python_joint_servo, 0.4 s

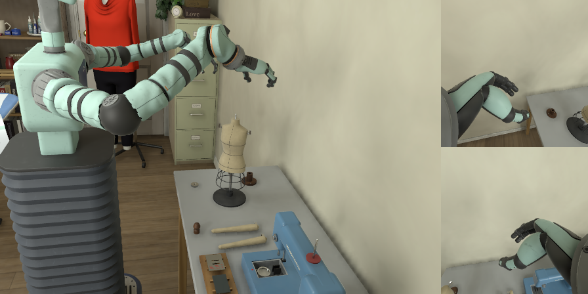R joints 67 75 -32 92 97 -79 100, 581 -315 587, 37 59 -72, 86 -51 2, 46, tips 13 10 105, 18 69 105, 3 69 105. L joints 43 68 -18 77 113 -71 50, 577 369 441, 12 -65 -75, -98 -18 0, 44, tips 13 -11 104, 18 -67 106, 3 -68 106. Torso joints 404. Base. Camera 237 -1280 860, 22 87 -43, 97 -22 6
right.servo_j([1.178, 1.301, -0.564, 1.606, 1.685, -1.373, 1.749])
right.gripper.move(0.046)
right.move_thumb(0.013, 0.010, 0.105)
right.move_index(0.018, 0.069, 0.105)
right.move_middle(0.003, 0.069, 0.105)
left.servo_j([0.759, 1.184, -0.319, 1.342, 1.974, -1.234, 0.870])
left.gripper.move(0.044)
left.move_thumb(0.013, -0.011, 0.104)
left.move_index(0.018, -0.067, 0.106)
left.move_middle(0.003, -0.068, 0.106)
torso.move(0.404)
base.move(0.000, 0.000, 0.000)

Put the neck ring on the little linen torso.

right.servo_j([1.168, 1.308, -0.557, 1.600, 1.692, -1.364, 1.734])
right.move_middle(0.004, 0.070, 0.105)
left.servo_j([0.764, 1.185, -0.326, 1.357, 1.963, -1.231, 0.888])
left.move_thumb(0.013, -0.011, 0.105)
base.move(0.000, 0.001, 0.000)
